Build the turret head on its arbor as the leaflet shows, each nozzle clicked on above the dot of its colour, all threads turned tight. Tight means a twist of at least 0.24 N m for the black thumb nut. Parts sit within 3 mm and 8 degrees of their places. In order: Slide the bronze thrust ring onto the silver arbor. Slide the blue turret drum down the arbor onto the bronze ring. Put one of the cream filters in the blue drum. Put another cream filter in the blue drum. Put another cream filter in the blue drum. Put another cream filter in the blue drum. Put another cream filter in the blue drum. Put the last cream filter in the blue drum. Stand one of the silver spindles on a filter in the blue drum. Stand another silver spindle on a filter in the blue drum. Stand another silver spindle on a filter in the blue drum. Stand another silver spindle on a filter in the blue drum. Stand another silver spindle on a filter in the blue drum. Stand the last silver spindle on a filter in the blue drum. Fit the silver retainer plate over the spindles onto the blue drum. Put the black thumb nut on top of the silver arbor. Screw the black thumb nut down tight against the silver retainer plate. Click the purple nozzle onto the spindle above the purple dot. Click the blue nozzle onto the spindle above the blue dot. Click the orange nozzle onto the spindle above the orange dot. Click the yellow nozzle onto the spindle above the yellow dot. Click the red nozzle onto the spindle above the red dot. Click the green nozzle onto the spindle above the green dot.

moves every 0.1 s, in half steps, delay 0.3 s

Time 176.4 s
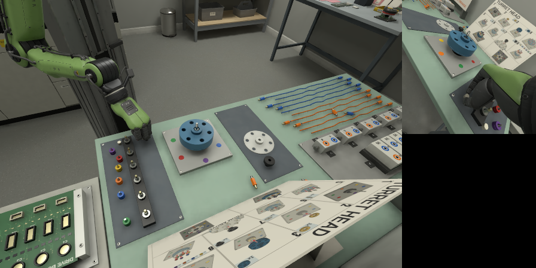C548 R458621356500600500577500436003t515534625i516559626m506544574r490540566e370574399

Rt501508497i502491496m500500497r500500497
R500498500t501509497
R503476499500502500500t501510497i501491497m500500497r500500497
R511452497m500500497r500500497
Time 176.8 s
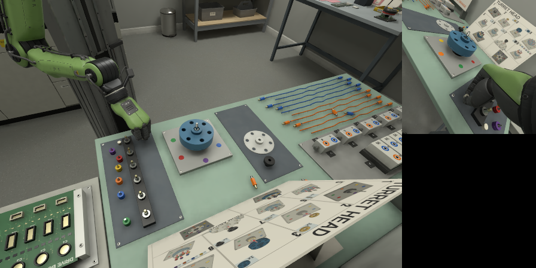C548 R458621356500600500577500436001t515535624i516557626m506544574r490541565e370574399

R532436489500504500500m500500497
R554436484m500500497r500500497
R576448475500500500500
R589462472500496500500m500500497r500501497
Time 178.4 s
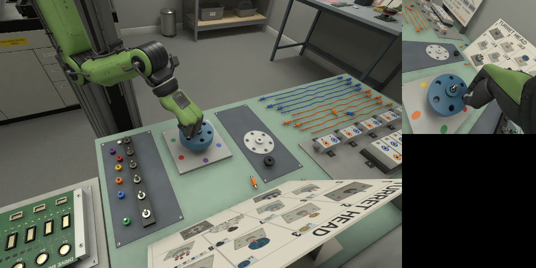C548 R496603344500600500581500441000t515535624i516557626m506544563r490542556e414579388

R500508500
R499512502
R500514500
hold
hold
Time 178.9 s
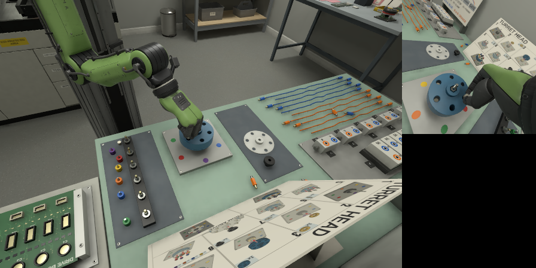C548 R496604344500600500581500441000t515535624i516557626m506544563r490542556e414579388

hold
R500502500t501505499i501495499
Rt500499500i500499500
Rt500499500i500502500
R499498502t500498500i500503500
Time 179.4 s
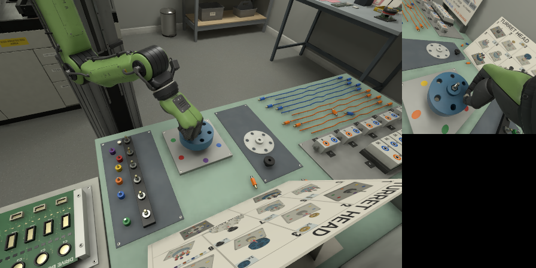C548 R497605344500600500581500441001t515535624i516557626m506544563r490542556e414579388

R490486501500502500500t500497500i499505500
R476474502500506500500t500497500i499504500
R450478502504518498500i499504500m500499503r500499503
R428492503509530494500m500500504r500499505
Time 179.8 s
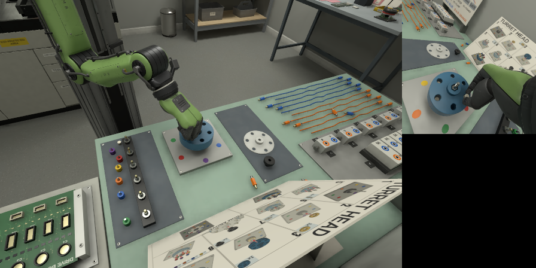C548 R496604344500600500581500441005t515532625i516560626m506544563r490542556e413579388

R416504503510536492500m500500504r500499505
R415510505511536490500m500500507r500499506
R415512505510536487500r500499505
R411514505508536486500m500500505
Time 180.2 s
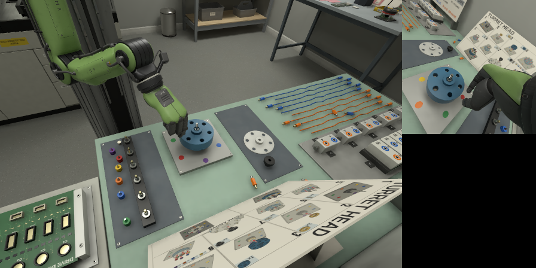C548 R483602345505600504569500427009t515530625i515564626m506544567r490541560e400580387

R404516505508534486500r500500502
R396518505509530485500m500500502
R393522508509518482500
R394524506509502482500
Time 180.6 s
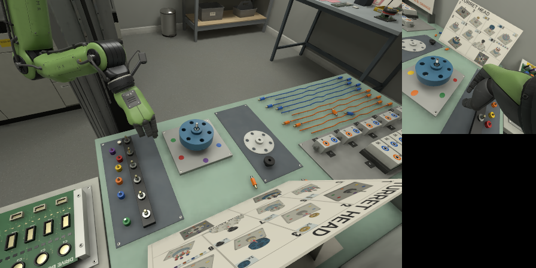C548 R464605346516598509548500412009t515530625i515564626m506544573r490540565e375574385

R411526505507482485500
R433530502506470490500
R461530502506478494500
R480526502503490499500
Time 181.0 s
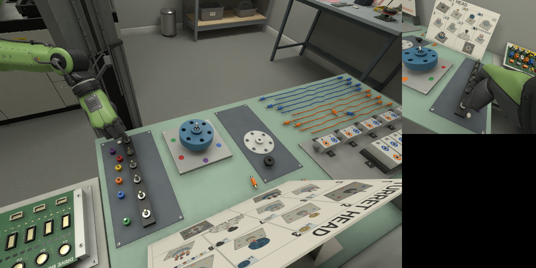C548 R444609348528595514546499411009t515530625i515564626m507543574r490540566e346550372

R492516502500498500500
hold
hold
hold
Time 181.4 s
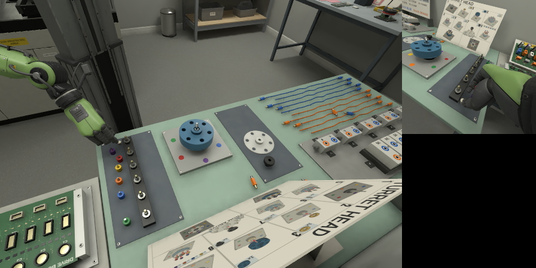C548 R438614348528594519555500417009t515530625i515564626m507543574r490540566e342542366

hold
hold
R506514506500506500500t500498500i500501500
R513530510500512500500
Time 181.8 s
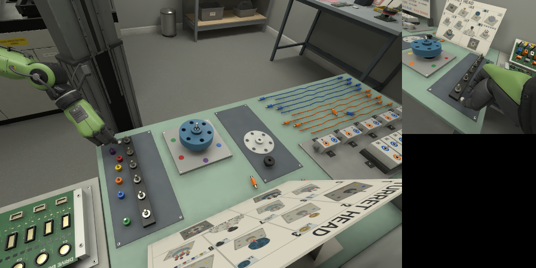C548 R438615348528594519555500417009t515530625i515564626m507543574r490540566e342542367

R512534507500510500500
R509526505500506500500
R503516502
hold
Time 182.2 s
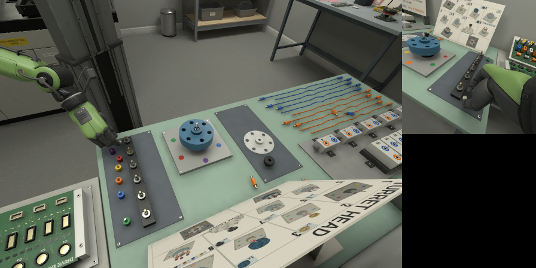C548 R440619349529594517550500413011t515528625i515565626m507544575r490540566e344550376

hold
hold
hold
hold
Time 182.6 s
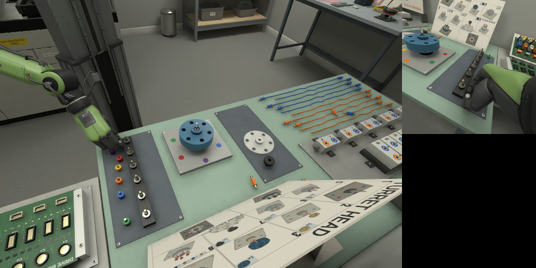C548 R440621350530594517549500413011t515528625i515565626m507544575r490540566e345552379

hold
R499498497
hold
R500500500
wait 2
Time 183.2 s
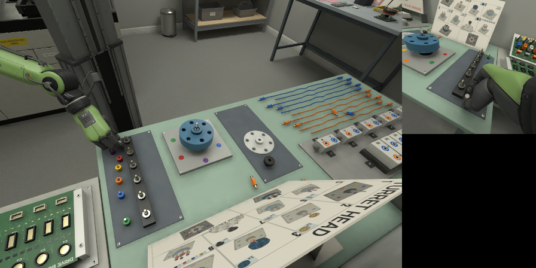C548 R440621349530594517549500413011t515528625i515565626m507544575r490540566e345552378

Rt500506500i500493500
hold
Rt500506500i501493500
Rt500506500i501493500
Rt500503500
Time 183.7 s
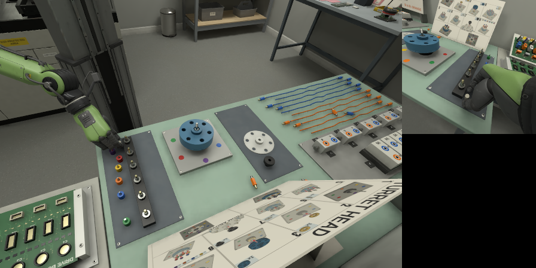C548 R440621349530594517549500413009t515529625i515564626m507544575r490540566e345552378

Rt500504498i501494497m500500499
Rt501509497i502490496m500500497r500500497
Rt501510496
R502484501t501511497i501490497m500500497r500500497
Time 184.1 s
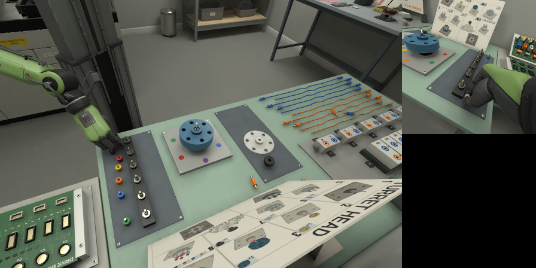C548 R440621349530594517549500413001t515534625i516557627m507544575r490540566e345552378

R504458500500498500500i501490497m500500497r500500497
R518436501500502500500m500500497r500500497
R537424504500514500500
R564430506498520499500m500500497r500500497
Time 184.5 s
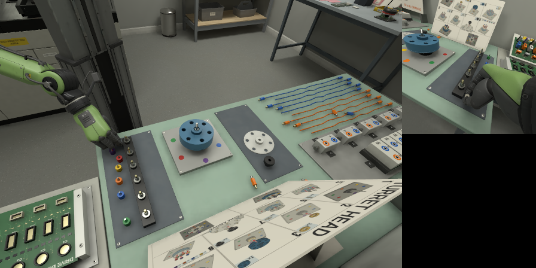C548 R440620349530594517549500413000t515535624i516556626m507544571r490540563e345551378

R585450509498520499500
R602470510
R609480509502500501500m500500497r500501498
R611486506502490501500
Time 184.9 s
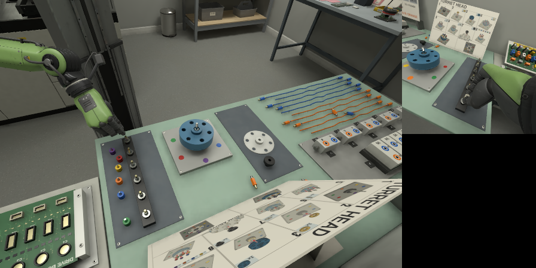C548 R447606350531594514542500409000t515535624i516556626m507544568r490540560e348554375

R611488506500486500500
R604492506500482500500m500501498r500501499
R596498507500482500500
R576506506500486500500
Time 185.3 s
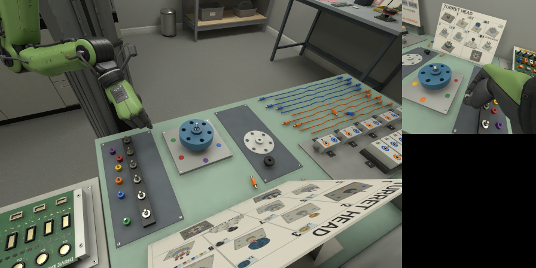C548 R472601351531594514542500409000t515535624i516556626m507544564r490541557e383577392

R547514503501492498500
R522516502499496497500
hold
R499502502500500500500
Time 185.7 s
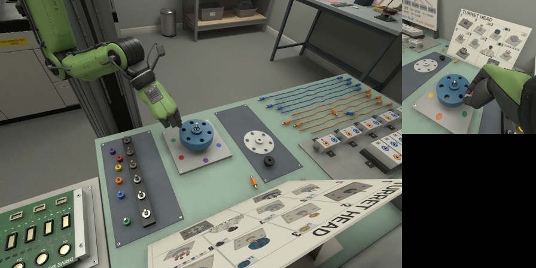C548 R489601353529594518551500414001t515535624i516556626m507545563r490542556e399580395

hold
hold
R501504498
R501508498
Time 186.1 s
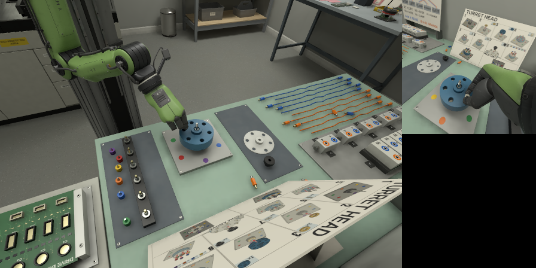C548 R492603353529594518553500415001t515535624i516556626m507545563r490542556e401581396

R500512500
R502512501500498500500
R502508501
hold
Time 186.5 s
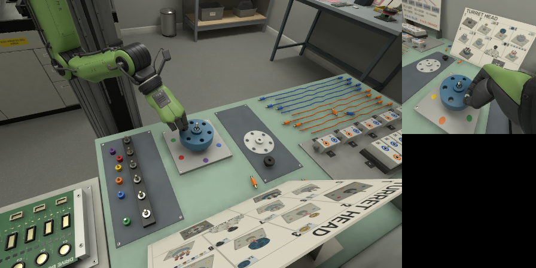C548 R492604353529594518553500415001t515535624i516556626m507545563r490542556e401581396

R500502500500500500500
hold
Rt501507498i501492497r500501500
Rt500502499i500497499
Rt500499500i500501500r500499500
Rt500498500i500502500r500499500
R498498499t500497500i500504500
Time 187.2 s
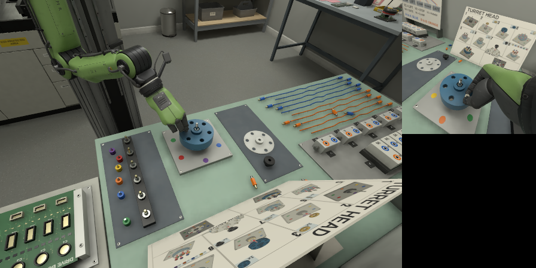C548 R492605353529594518553500415001t515535624i516556626m507545563r490543556e401581396

R496486491500504500500t500496500i499504500
R494472480500508500500t500494500i499507499m500498503r500499504
R487474455498512503500t500498500i499504499m500497505r500499505
R479484434495516509500m500500506r500500507
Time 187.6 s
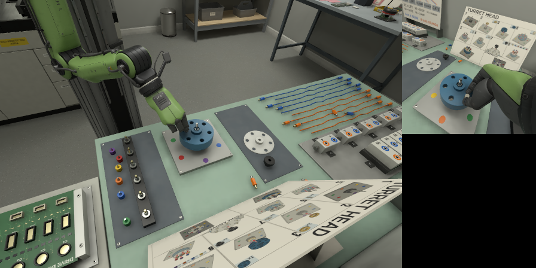C548 R492605353529594518553500415005t515532624i516559626m507545563r490542556e401581396

R474496415494518513500t500502500m500500504r500499506
R472502406493518515500i500499500
R471506401492518516500m500500502
R469506400491518518500m500500502r500500501
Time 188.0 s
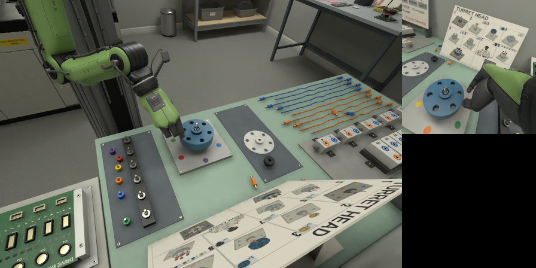C548 R488601340526596513543501410010t515529624i515564625m507543569r490541563e400579383

R470506403492518516500
R470508403494518517500m499500502
R469508400494516517500m499500502
R470508403494514517500m500500502
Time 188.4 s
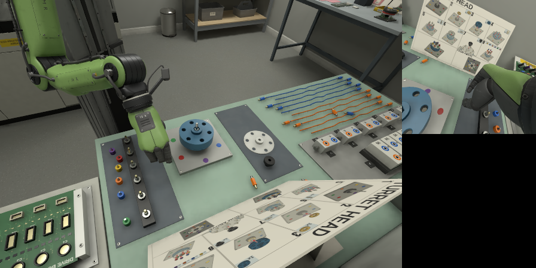C548 R482602322516598506533500405008t515530624i515564625m507543571r490540565e400576372

R472512411495512516500m500501502
R475518424497508512500
R483520447498504508500
R489520472
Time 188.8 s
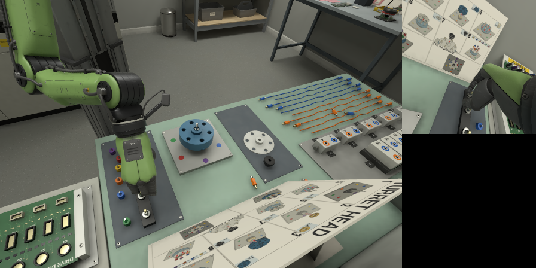C548 R476605302505600501522500402008t515530624i515564625m506543573r490540566e403570360

R493512489
hold
hold
hold
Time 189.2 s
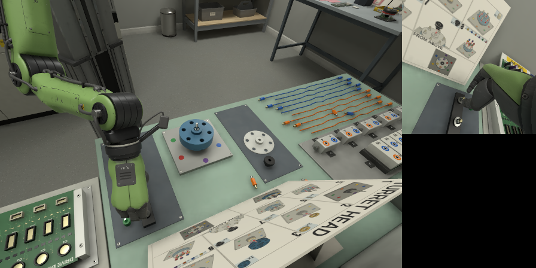C548 R473609292500600500519500402008t515530624i515563625m506544574r490540566e405567355

R502518501500496500500t500498500i500502500
R502534501500492500500
R502536501500492500500
R502526501
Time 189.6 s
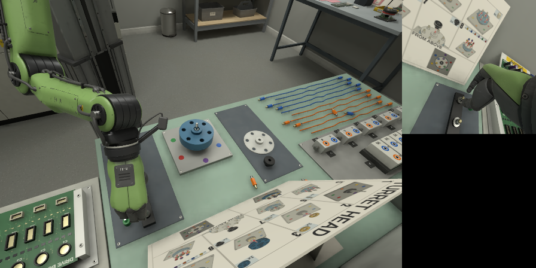C548 R473610292500600500520500402009t515530624i515564625m506544574r490540566e405568355

R502514501500498500500
hold
hold
hold
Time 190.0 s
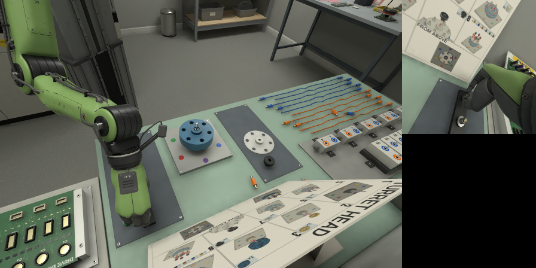C548 R473616292500600500524500403011t515528624i515565625m506544574r490540566e405568356

hold
hold
R502500501
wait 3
Rt500506500i500496500
hold
Ri500496500
Rt500505500i500495500
Rt500505500
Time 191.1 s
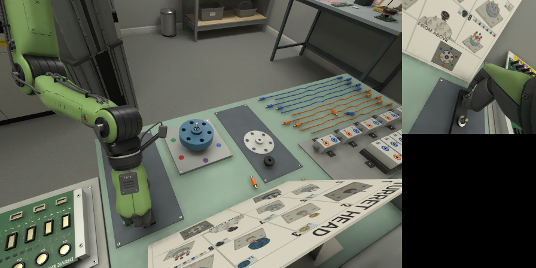C548 R473616292500600500524500403008t515531625i515563625m506544574r490540566e405568357

Rt500505500i500495500
Rt500501500i500498500
Rt501505498i501495498
R500502500500500500500t501509496i501491496m500500497r500500497
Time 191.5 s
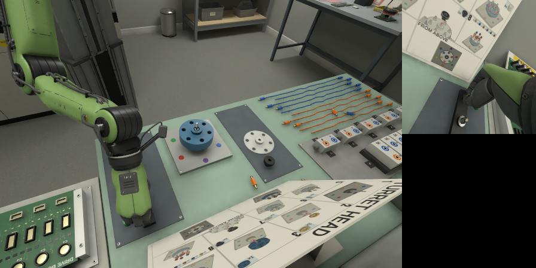C548 R473616292500600500524500403000t515536625i516559626m506544574r490540566e405568357

Rt501513496i502489496
R500484500500502500500t501512496m500500497r500500497
R502458501500508500500m500500497r500500497
R508434510t501509497i501491497m500500497
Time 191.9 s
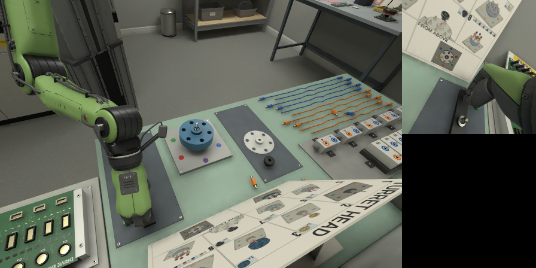C548 R473616292500600500524500403000t515537624i516557625m506544573r490540564e405569357

R518426527500500500500t501505498i501495498m500500497r500500497
R531434549500486500500t501504499i501496499m500500497r500501498
R547454570500472500500t501506498i501495498m500500497
R554474581500462500500t501507498i501493498m500500497r500501499
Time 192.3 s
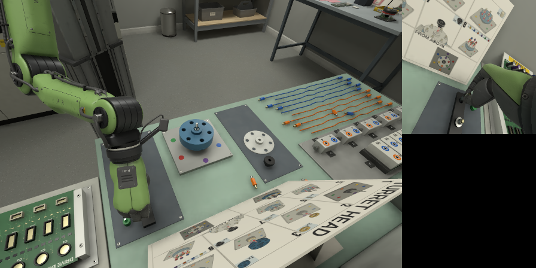C548 R474607294500600500520500402000t515537624i516557625m506544569r490540561e406568355

R556486585500460500500t501506498i501494498r499501499
R556492585502460501500t501507498i501493498
R557494583502460501500t500505499i500496499
R557494583500460500500m500500501
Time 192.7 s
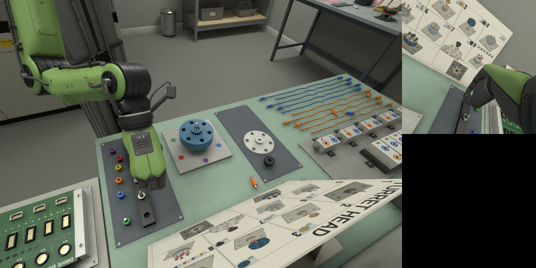C548 R482598306500600500537500407000t515537624i516558625m506544566r490541559e408570360

R556492585501460498500r500500501
R558492586501460498500i501495498
R558492586500460500500
R558494586500460500500
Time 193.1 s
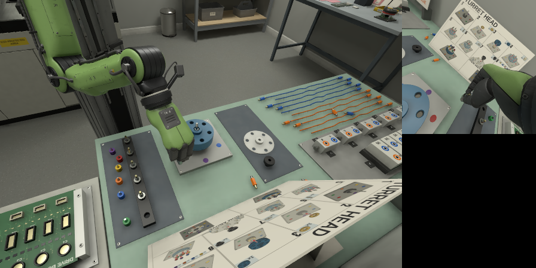C548 R493597323500600500562500422000t515537624i516558626m506544565r489542558e415574370

R556498585500462500500
R545506572501468498500
R531514549500478500500
R517516526500488500500
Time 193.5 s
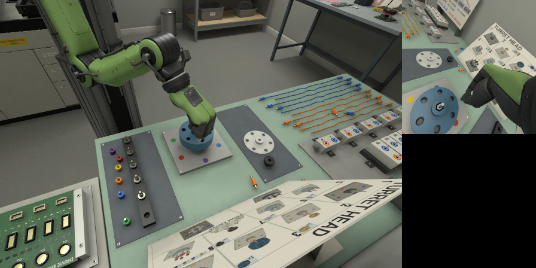C548 R507595342500600500584500446000t515537624i516558625m506544566r489542559e427576386

R509508512
hold
hold
hold
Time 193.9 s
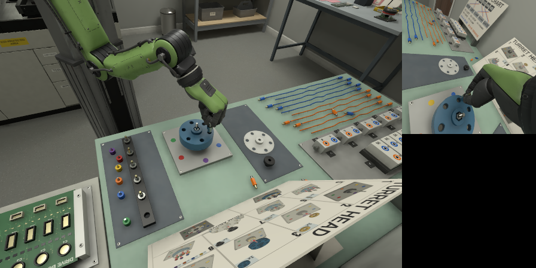C548 R512597351500600499591500458000t515537624i516558625m506544566r489542559e430576391

R499504502
R496508502
R497514501
R500518500
R500522500t501505498m500500501
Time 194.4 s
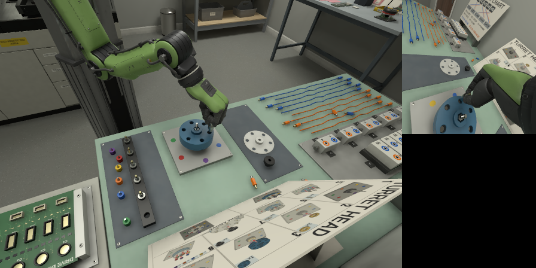C548 R512598351500600500591500458000t515537624i516558625m506544566r489542559e430577392

R500520500
R500512500
hold
hold
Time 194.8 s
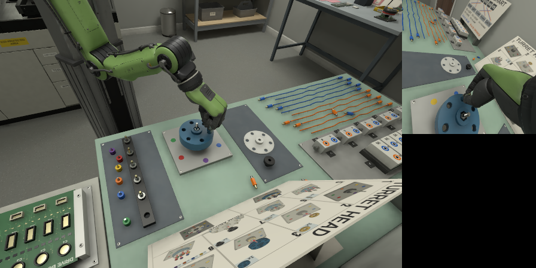C548 R512601352500600500591500458000t515537624i516558625m506544566r489542559e429577392

R500500500t501503499i500497499
R500502500t500501500i500499500
Rt500499500i500501500
R498496499t500498500i500502500
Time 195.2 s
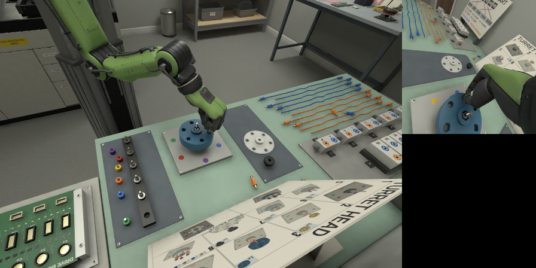C548 R512603351500600500591500458000t515537624i516558625m506544567r489542559e428577393

R496476495500502500500t500497500i500503500
R489458487500506500500t500497500i500503500
R472460469502516501500t500497500m500500501r500499501
R454474452502526501500t500497500i499502500m500499503r500499504
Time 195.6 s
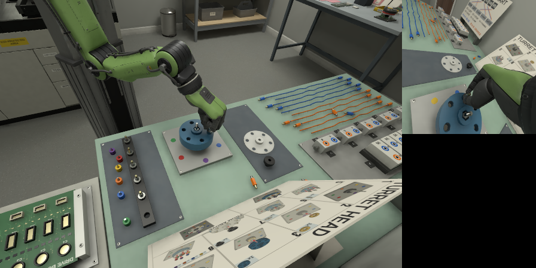C548 R512603351500600500591500458001t515535624i516559625m506544567r489542559e428577393

R441492439500534500500m500499504r500499505
R436506431500536500500m500499504r501499505
R436512431500536500500m500499503
R438514432500536500500m500500502
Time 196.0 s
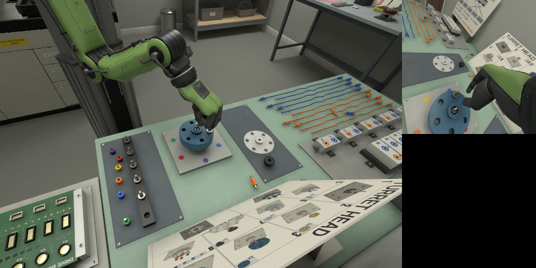C548 R505595344500600500584500446007t515531624i516563625m507544569r489541561e423577385

R438514432500536500500m500500502r500500501
R438514432499536502500
R438514432499536502500m500501502
R439514435500538500500
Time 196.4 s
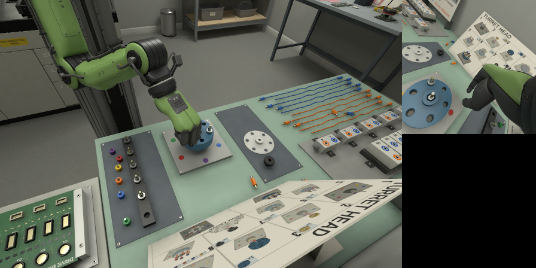C548 R494598332501600500569500428007t515531624i515563625m507543572r490540565e414577377

R440514436500538500500
R442516437499536502500
R444522438499534502500
R449530446500530500500
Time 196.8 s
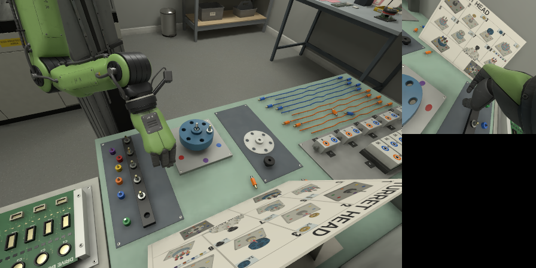C548 R481601318500600500548500412008t515531624i515563625m507543574r490540566e404574367

R466530463
R483524482500506500500
R492512493
R497504498
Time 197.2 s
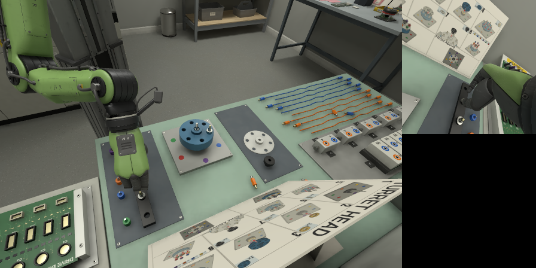C548 R469607305500600501523500403008t515531624i515563625m507544575r490540566e396570360

hold
hold
R502516501500494500500t500497500i500502500
R502532501500490500500
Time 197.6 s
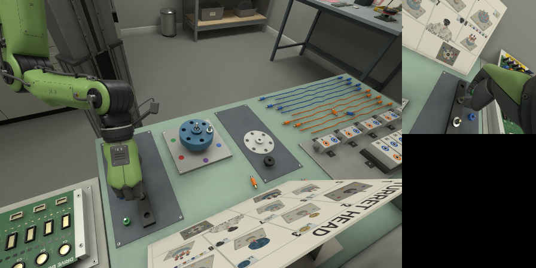C548 R468609303500600500522500403008t515531624i515563625m507544575r490540566e395570360

R502536501500490500500t500498500
R502526501500494500500
R500516500
hold
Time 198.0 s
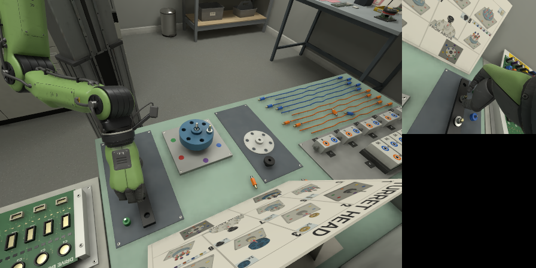C548 R468614303500600500527500404011t515528624i515565625m507544575r490540566e395570361

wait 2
Rt500505500i500496500
hold
Rt500505500i500496500
Rt500504500i500495500
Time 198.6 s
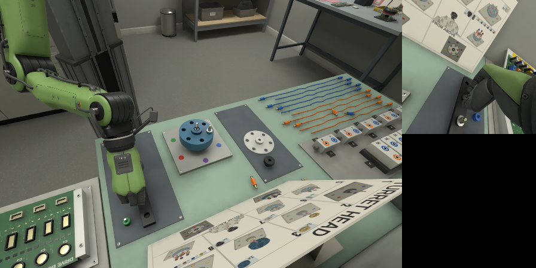C548 R468616303500600500528500404011t515528624i515565625m507544575r490540566e395571362

Rt500504500
Rt500504500i501495500
Rt500502500i501495500
Rt500502499i500497499
